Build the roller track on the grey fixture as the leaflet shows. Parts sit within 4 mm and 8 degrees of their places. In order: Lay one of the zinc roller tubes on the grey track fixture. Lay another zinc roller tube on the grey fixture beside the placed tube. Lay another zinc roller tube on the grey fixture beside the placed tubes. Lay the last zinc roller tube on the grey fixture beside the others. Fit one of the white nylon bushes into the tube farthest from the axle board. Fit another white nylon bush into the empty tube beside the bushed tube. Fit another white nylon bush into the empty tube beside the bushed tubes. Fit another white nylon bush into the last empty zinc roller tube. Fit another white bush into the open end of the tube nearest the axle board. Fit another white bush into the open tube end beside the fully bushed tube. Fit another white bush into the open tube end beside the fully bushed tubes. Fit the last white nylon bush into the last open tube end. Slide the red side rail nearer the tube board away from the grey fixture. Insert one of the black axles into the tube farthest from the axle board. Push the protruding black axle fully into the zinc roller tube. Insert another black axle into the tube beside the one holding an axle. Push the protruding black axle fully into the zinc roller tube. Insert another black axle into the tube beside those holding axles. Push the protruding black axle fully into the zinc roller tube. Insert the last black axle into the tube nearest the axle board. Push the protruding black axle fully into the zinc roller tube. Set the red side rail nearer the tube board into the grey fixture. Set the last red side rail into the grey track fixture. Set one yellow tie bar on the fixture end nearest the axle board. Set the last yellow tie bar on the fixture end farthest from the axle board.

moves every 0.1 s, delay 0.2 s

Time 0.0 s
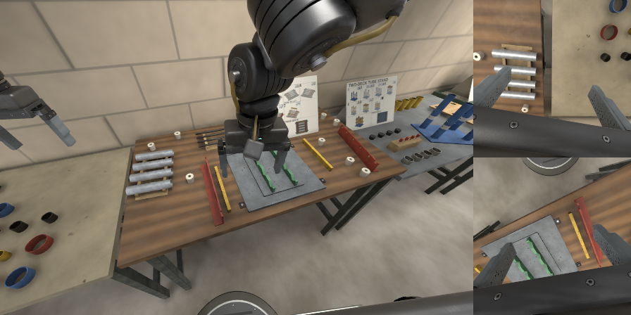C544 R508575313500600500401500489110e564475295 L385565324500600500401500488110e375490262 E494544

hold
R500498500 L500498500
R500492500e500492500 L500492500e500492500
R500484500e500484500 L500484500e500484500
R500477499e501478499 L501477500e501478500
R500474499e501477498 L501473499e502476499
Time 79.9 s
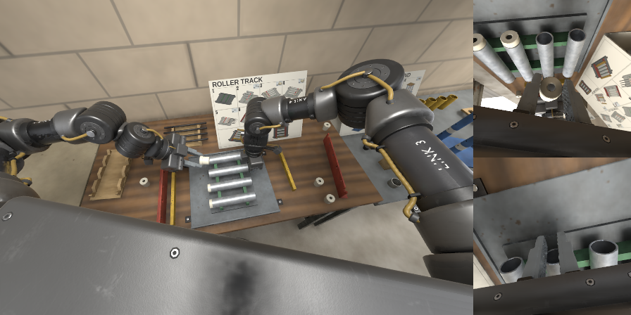C557 R514656336500600500520500402016e563553321 L464631326561577518495481598031e361574298 E510557

L493544497491492498500
L498535498493494498500
L506522500
L511512501499499500500
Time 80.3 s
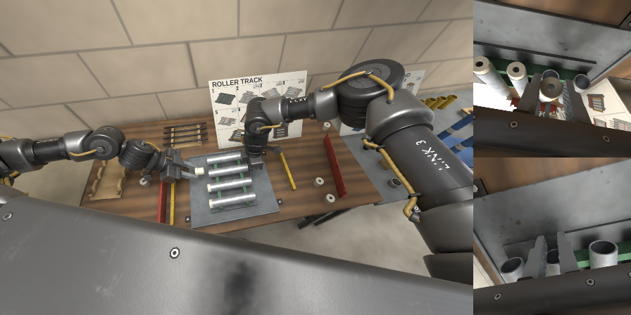C557 R514656335500600500520500402016e563553321 L459649324563577514481498598031e360580292 E510557

L508506501
hold
L500500500
hold
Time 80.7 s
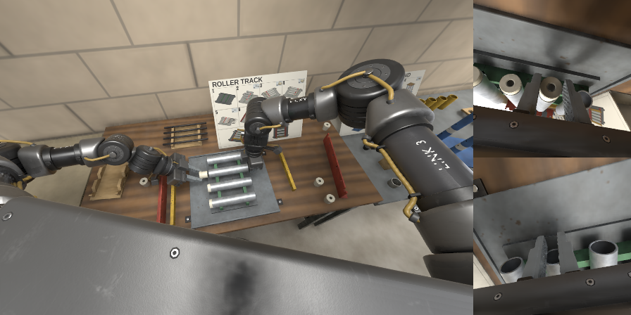C557 R514656335500600500520500402016e563553321 L462654325563577513480500598031e362584294 E510557

hold
R498500499 L501500500
R496500499 L502501501
R496500499 L502501501500499499500
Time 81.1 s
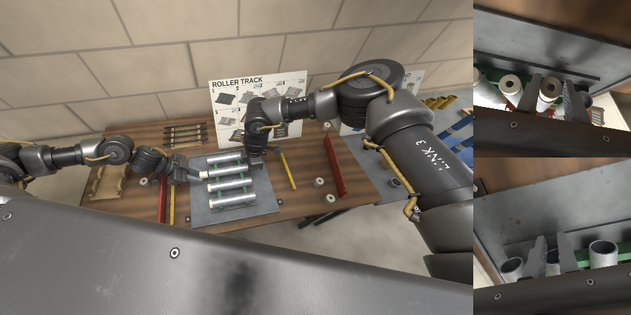C557 R514656335500600500520500402016e563553321 L462654325563577513480500598031e362584294 E510557

hold
L503500500500500500500
L507500501
L510500502
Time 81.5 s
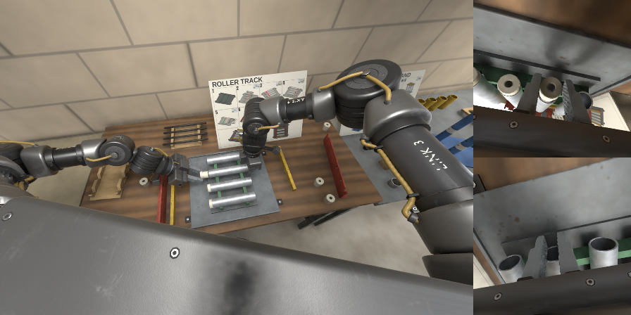C557 R513656335500600500520500402016e562554321 L462654325564576513479500598031e362585294 E510557

L512500502
L513500502
L513499502
L509500501
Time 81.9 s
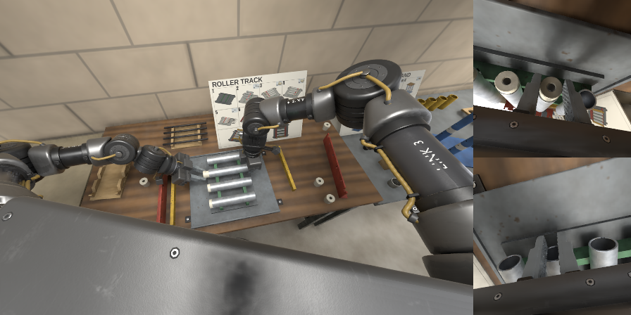C557 R513656335500600500520500402016e562554321 L466654326563576513479500598031e366587297 E510557

hold
L502500500
hold
hold
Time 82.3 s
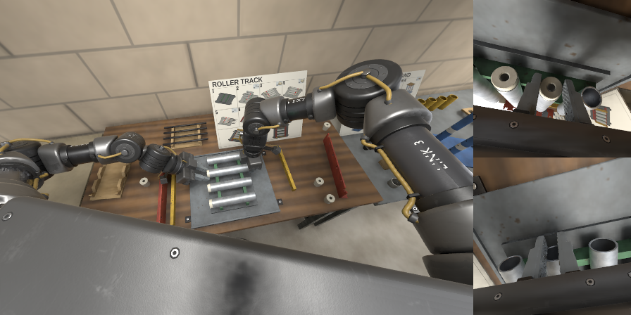C557 R513656335500600500520500402016e562554321 L469654326563576513479500598031e367588298 E510557

hold
L501500500500500500513
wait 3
R500499500 L498499500
R502493500 L492492499
R505484501 L486483498
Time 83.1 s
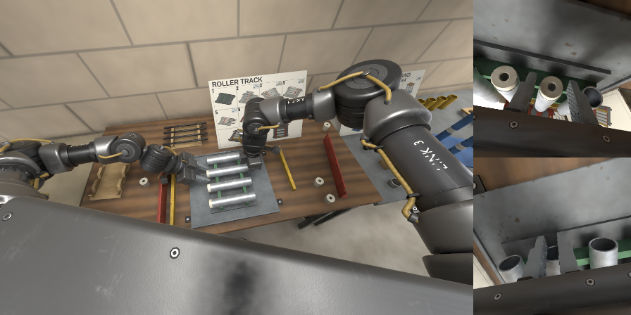C557 R513656335500600500520500402016e562553321 L469654326563576513479500598044e367588298 E510557

R505474501 L487471502
R502468500 L492463508
R501469500 L495466518
R500477500 L495477526
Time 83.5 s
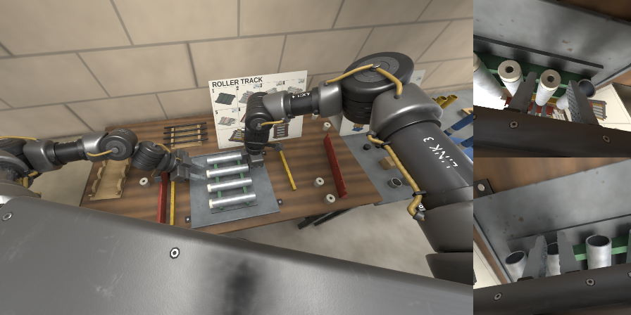C557 R514648336500600500520500402016e565547321 L465646327563576513479500598044e363580298 E510557

R500487500 L495495526
L497510519
L498512510
hold
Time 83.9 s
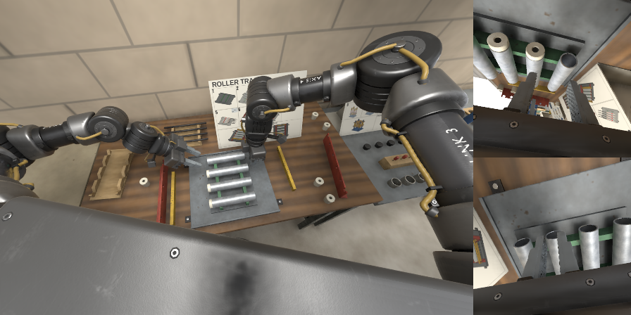C557 R514640335500600500520500402016e566542320 L462639336563576513479500598044e364578300 E510557

L500500500
hold
hold
B500500505
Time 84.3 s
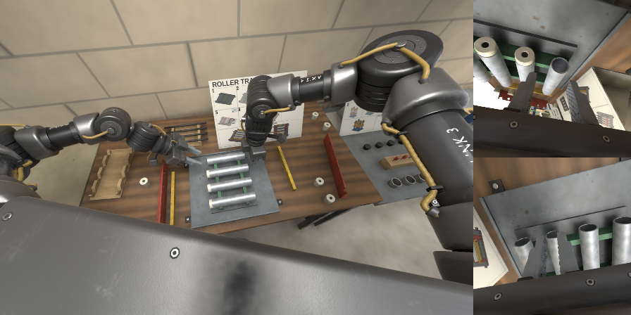C557 R514640335500600500520500402016e566542321 L462641338563576513479500598044e364579300 E510557

B500500519
B500500538
L498500499 B500500552
R497499499 L497500499 B500500555
